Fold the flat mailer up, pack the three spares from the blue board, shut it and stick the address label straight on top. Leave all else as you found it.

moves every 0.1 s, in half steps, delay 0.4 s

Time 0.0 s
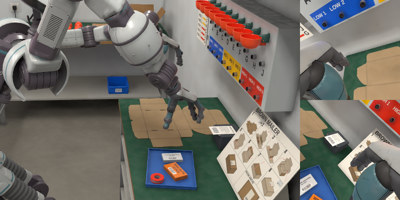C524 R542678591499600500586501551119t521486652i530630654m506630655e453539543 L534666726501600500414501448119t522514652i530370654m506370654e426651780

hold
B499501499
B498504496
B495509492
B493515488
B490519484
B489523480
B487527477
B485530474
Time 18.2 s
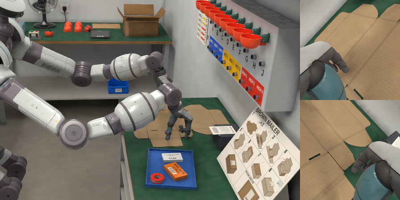C524 R547733659486599492585516550061t522503653i522613655m509555593e435704603 L535731743485599504404484524060t522497653i522387655m509446593e415706779

R500506507 L500512500
R497502514 L500518500
R498502523i500501500 L500518500
R500502524 L501518502i500499500
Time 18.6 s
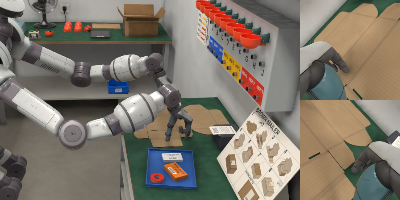C524 R547733659487599493585515550061t522503653i521613655m509555593e434705603 L535732743485599504404485523060t522497653i522387655m509446593e415706779

R501502516
hold
Ri503503500
Li501497499
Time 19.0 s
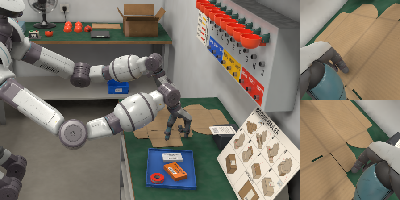C524 R546733662487599492585515550061t522503653i521612655m509555593e434705604 L535732743487599503404487523060t522497653i521388655m509446593e414707779

Li501496499
R501498504i504504500
R501492504 L498516501i501496500
R501486504
R500482507i504504500 Li501496500
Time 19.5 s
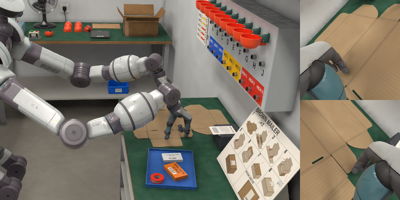C524 R546733663486599492586516549060t522503653i519611655m509555593e435705605 L536732743487599503404487524059t522497653i521388654m509446593e414707779

R501478512 Li501496500
R501474516 Li501496500
R498470523
R497470528i504505499 Li501495501
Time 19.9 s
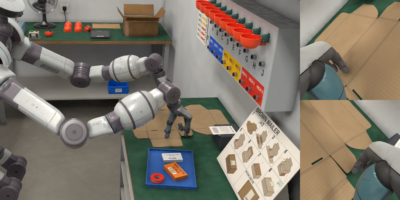C524 R546731663486599492586516549061t522503653i521612655m509555593e435704605 L536732743487599503404487524060t522497653i521388654m509446593e414707779

R495476539
R494484548 Li501495500
R494494555i505505500
R493506558 Li501495499
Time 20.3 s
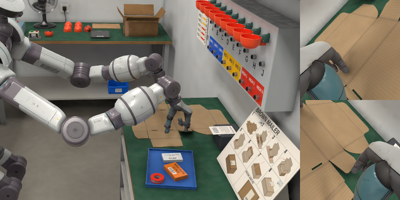C524 R546725665487599492586516549061t522503653i521612655m509555593e437702606 L535732743487599503404487523060t522497653i521388654m509446593e414707779

R497508553 Li501495499
R496508551i501501501
R496514551i501500501
R495520554i500499501
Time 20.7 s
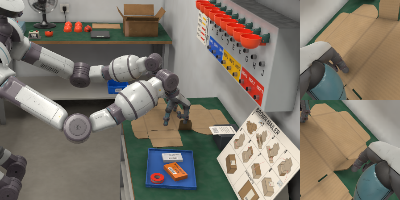C524 R544721674487599492586515549062t522503653i524616654m509555593e438701610 L535732743487599503404487523060t522497653i522387655m509446593e414707779

R496528551i500498500
R497532543i499498500 Li500494499
R497534531i499498500e496508512
R500534522i498499500
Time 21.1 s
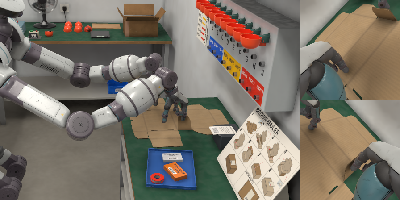C524 R542723686486599492585516550063t522502653i525616655m509555593e439702618 L535732743487599503404487524060t522497653i522387655m509446593e414707779

R502532513i498499500
R499528510i498499500 Li500494499
R502518506i498499500
hold
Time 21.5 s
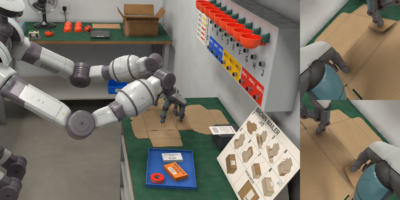C524 R541728693486599492585516550062t522502653i524614655m509555593e439703622 L535732743487599503404487524060t522497653i522387655m509446593e414707779

Ri500501500
hold
Ri501502500 L502512503
Ri502503500 L500488517
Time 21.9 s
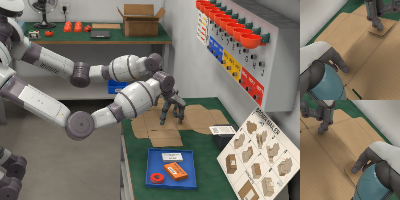C524 R541731695488599493585514550060t522502653i520611655m509555593e438705622 L535732743487599503404487524061t522497653i521386654m509446593e414707779

L499466537
L496464565i500502501
Ri501505499 L490482586i500504501
Ri501506499 L488496600i500505501
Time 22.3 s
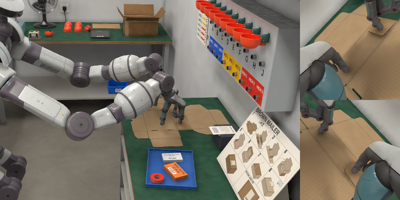C524 R541731695488599493585514550060t522502653i520611655m509555593e438705622 L535731744486599503404486524062t522497653i522383654m509446593e414707780

L489500594
L492512570
Ri501506500 L497522546
Ri501507500 L498532523
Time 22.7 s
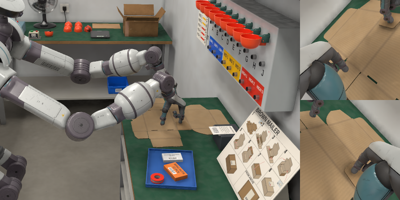C524 R541731694488599493585514550060t522502653i521611654m509555593e438705622 L533726761485599504404485524061t522497653i522385655m509446593e412704788

L501534512
L502532503
Ri501508499 L503526501
L503516501
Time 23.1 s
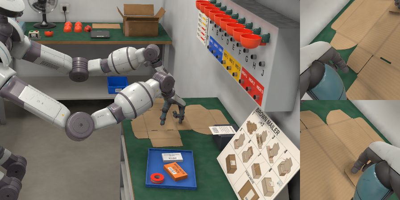C524 R541731694488599493585514550060t522502653i521611655m509555593e438705622 L531729772485599504404485524060t522497653i522387655m509446593e408705793

hold
hold
Ri502508499 L503508493i500499500
L503504486
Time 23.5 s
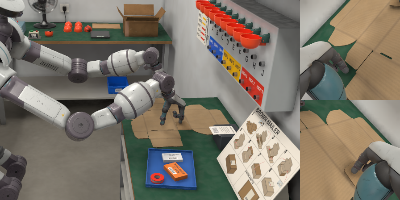C524 R541731694488599493585514550061t522502653i521612655m509555593e438705622 L531732772486599503404486524060t522497653i521388655m509446593e407706793

L505504479i500498500
L507504478
Ri502509499 L504504485
Ri501510499
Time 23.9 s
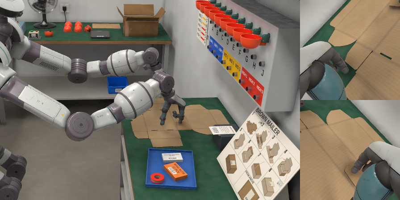C524 R541731694488599493585514550061t522502653i521612655m509555593e438705622 L531732771486599503404486524060t522497654i521388655m509446593e407706793

Li503498500
L504504495
hold
L504500495
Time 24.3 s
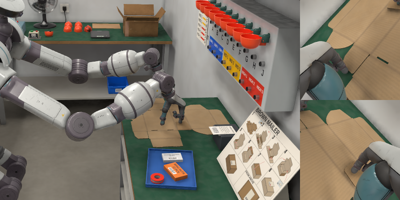C524 R541731694488599493585514550061t522502653i522612655m509555593e438705622 L531732768485599504404485523060t522497654i519387655m509446593e408706791

L504494495i504498500
Ri501509498 L503488493e504490507
L503482491
L504478488i504498500
L506472484
L504472478
